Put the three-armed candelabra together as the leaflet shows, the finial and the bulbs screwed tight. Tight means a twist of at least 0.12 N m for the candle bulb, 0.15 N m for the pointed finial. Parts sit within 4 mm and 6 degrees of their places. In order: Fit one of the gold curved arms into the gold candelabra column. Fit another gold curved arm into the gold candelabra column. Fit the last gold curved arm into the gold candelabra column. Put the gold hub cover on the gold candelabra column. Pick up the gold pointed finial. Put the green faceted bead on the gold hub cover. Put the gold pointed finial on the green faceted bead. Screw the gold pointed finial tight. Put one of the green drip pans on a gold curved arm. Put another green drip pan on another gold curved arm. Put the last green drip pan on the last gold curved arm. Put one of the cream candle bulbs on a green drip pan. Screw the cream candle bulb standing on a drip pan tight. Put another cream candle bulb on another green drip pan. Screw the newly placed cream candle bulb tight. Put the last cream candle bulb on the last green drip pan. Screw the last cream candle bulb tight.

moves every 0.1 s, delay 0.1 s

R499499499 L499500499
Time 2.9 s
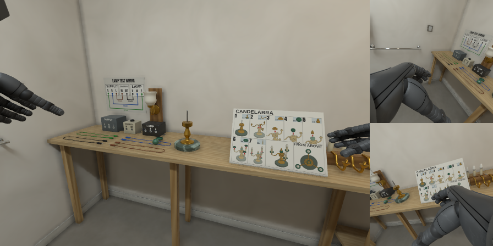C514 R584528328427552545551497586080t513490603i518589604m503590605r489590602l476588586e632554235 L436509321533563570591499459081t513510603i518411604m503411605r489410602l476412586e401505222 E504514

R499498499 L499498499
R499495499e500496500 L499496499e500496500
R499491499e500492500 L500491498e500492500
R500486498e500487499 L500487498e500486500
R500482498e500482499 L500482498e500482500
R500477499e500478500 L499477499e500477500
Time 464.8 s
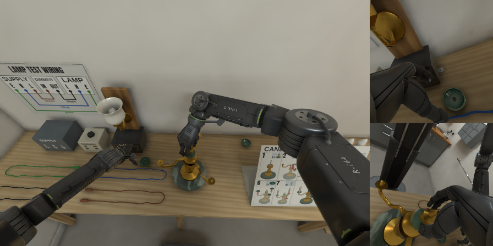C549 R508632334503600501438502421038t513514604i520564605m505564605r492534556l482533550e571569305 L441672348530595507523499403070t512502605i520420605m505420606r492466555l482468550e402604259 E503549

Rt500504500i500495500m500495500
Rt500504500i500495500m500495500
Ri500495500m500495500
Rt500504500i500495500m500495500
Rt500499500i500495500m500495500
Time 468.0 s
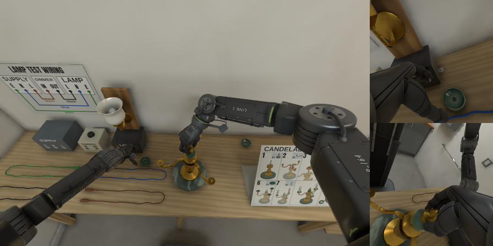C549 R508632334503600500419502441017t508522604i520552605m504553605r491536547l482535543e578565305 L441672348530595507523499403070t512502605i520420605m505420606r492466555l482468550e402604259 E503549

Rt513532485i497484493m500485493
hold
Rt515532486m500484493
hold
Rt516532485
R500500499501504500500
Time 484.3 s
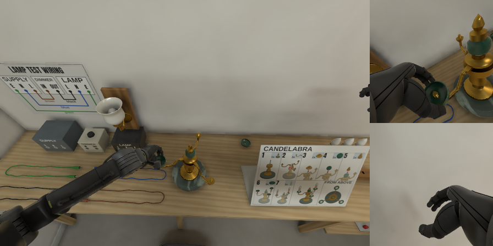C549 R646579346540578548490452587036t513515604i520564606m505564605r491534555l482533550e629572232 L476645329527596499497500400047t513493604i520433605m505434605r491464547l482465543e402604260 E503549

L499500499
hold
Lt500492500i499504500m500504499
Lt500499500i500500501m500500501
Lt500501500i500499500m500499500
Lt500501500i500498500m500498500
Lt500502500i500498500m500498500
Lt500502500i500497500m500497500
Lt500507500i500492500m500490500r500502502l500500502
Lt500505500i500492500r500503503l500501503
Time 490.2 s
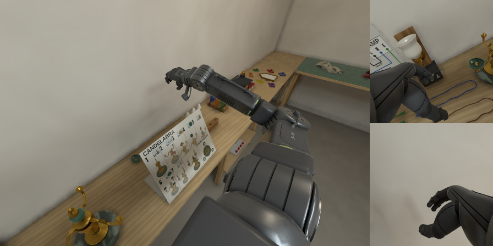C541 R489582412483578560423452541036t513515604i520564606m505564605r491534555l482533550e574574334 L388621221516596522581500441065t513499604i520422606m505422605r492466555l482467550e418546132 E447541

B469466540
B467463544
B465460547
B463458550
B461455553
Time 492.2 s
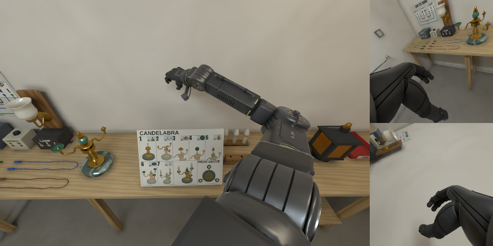C541 R489582412483578560423452541036t513515604i520564606m505564605r491534555l482533550e573574334 L388621222516596522581500441065t513499604i520422606m505422605r492466555l482467550e417547132 E447541

B453445564
B454447562
B455449560
B457451558
B459452556
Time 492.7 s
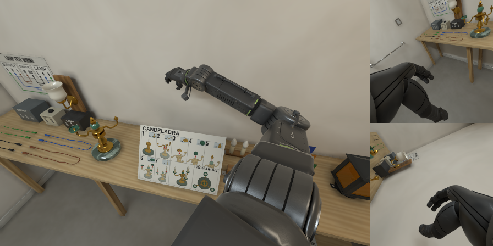C541 R489582412483578560423452541036t513515604i520564606m505564605r491534555l482533550e573574334 L388621221516596522581500441065t513499604i520422606m505422605r492466555l482467550e417547132 E447541

B461455554
B462457551
B464460548
B467463544
B470466541
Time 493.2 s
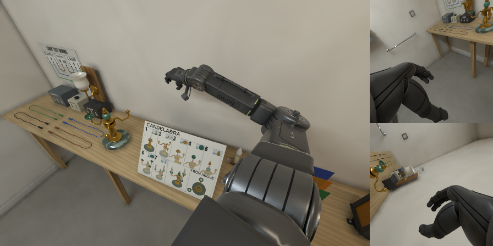C541 R489582412483578560423452541036t513515604i520564606m505564605r491534555l482533550e574574335 L388621221516596522581500441065t513499604i520422606m505422605r492466555l482467550e421547131 E447541

B472469537
B474472533
B477475530
B480479526
B484482522
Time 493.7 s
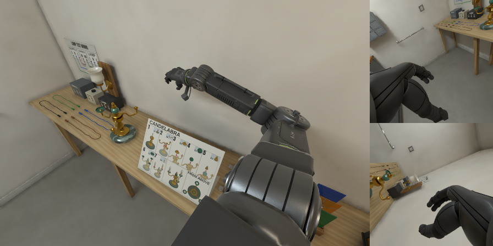C541 R489582412483578560423452541036t513515604i520564606m505564605r491534555l482533550e574574335 L388621221516596522581500441065t513499604i520422606m505422605r492466555l482467550e419547131 E447541

B487486517
B490489513
B493493509
B496496505
hold
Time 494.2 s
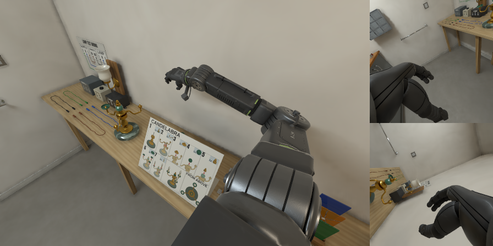C541 R489582412483578560423452541036t513515604i520564606m505564605r491534555l482533550e573574334 L388621221516596522581500441065t513499604i520422606m505422605r492466555l482467550e417547131 E447541

hold
hold
hold
hold
hold
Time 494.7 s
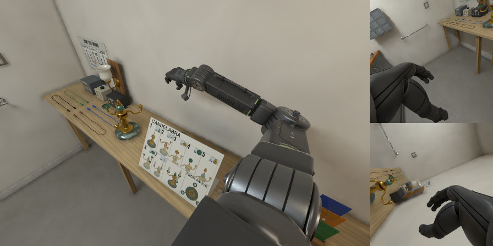C541 R489582412483578560423452541036t513515604i520564606m505564605r491534555l482533550e574574334 L388621221516596522581500441065t513499604i520422606m505422605r492466555l482467550e417547132 E447541

R501502499 L501502499
R501508499e500509500 L501509499e500510500
R500518499e500518500 L500519499e500520500
R501527499e500526500 L500528499e500528500
R501533499e500531499 L500533499e500534500
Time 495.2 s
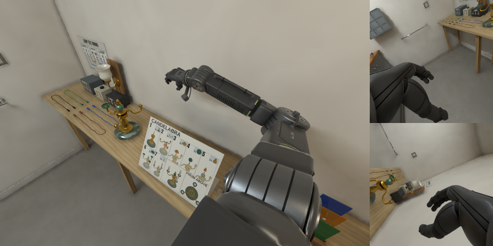C541 R489582412483578560423452541036t513515604i520564606m505564605r491534555l482533550e573575334 L388621221516596522581500441065t513499604i520422606m505422605r492466555l482467550e417548132 E447541

R501532499e500530499 L501532499e500533500
R501528499e500528500 L501528499e500530500
R501525499e500527501 L501526499e500527500
R501521499e500525502 L501522499e500523500
R501514499 L501515499
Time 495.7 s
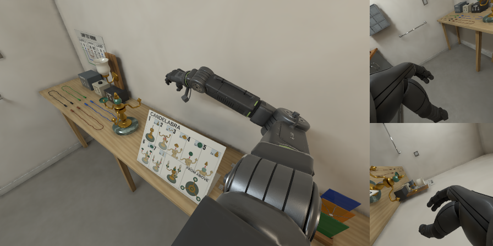C541 R489583412483578560423452541036t513515604i520564606m505564605r491534555l482533550e574575333 L388622221516596522581500441065t513499604i520422606m505422605r492466555l482467550e417548132 E447541

hold
hold
hold
R503505493502499500500t500498500i500501500m500502500
R506511487503498499500t500493500i500507500m500507500
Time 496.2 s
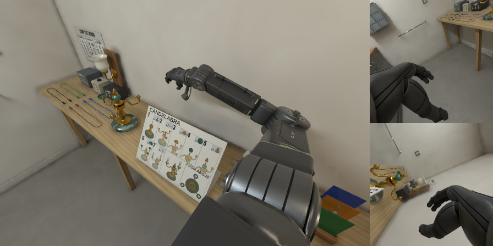C541 R489582412483578560423452541036t513515604i520564606m505564605r491534555l482533550e574574334 L388621221516596522581500441065t513499604i520422606m505422605r492466555l482467550e417547132 E447541

R513521482505496498500t500487500i500512500m500513500
R521529480505493496500t500485500i500515500m500515500
R533538485502490494500
R542545492498486491500
R549549501494485488500e524477488
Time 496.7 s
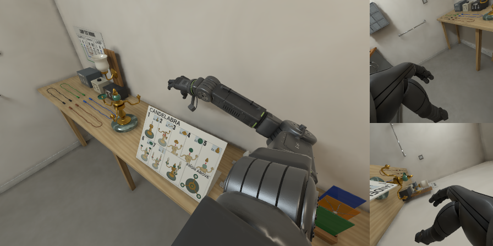C541 R495590407481576563418453533067t513500605i520579606m506579606r491534555l482533550e579581326 L388621221516596522581500441065t513499604i520422606m505422605r492466555l482467550e417547132 E447541

R551551507491484486500e514480496
R548551506489485487500e505493498
R543550500488486488500e501502498
R538549491488489490500
R533549485489491490500
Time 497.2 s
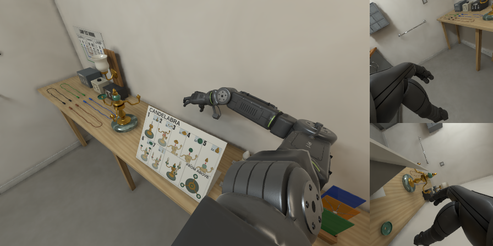C541 R513612408483585549406471519070t513498604i520581606m505581605r491534555l482533550e585576323 L388621221516596522581500441065t513499604i520422606m505422605r492466555l482467550e417547132 E447541

R530547481490493491500
R526546479490494491500
R524545478490494492500
R523544477490495492500e501505496
R523543478490495493500e501504496
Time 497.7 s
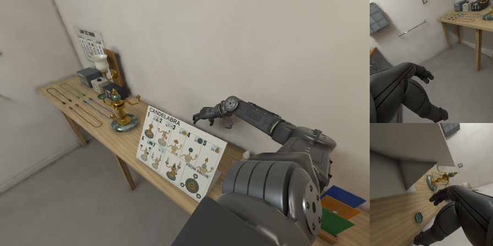C541 R526631400490593535402485511070t513498604i520581606m505581605r491534555l482533550e585581320 L388621222516596522581500441065t513499604i520422606m505422605r492466555l482467550e417547132 E447541

R523543477491495493500e500504497
R522541478491495493500
R520538480492496493500
R516531484493497494500
R512523487495498496500
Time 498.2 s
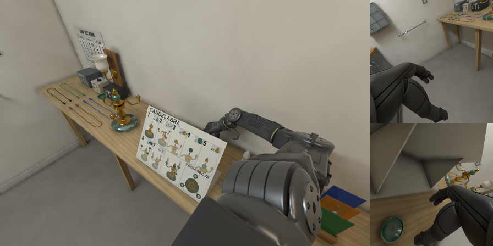C541 R534647392496597523400495506070t513498604i520581606m505581605r491534555l482533550e585583318 L388621222516596522581500441065t513499604i520422606m505422605r492466555l482467550e417547132 E447541

R507514492
R504507495498499499500
hold
hold
hold
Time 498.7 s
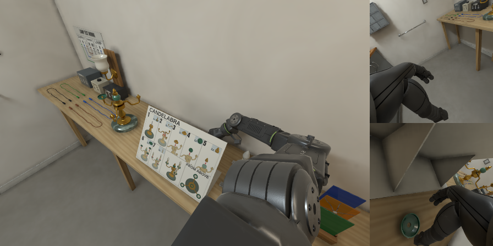C541 R538655388500598517400500504070t513498604i520581606m505581605r491534555l482533550e584585318 L388621222516596522581500441065t513499604i520422606m505422605r492466555l482467550e417547132 E447541

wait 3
R500499499
hold
hold
R501507499
R502516500
R502525502
R502530504
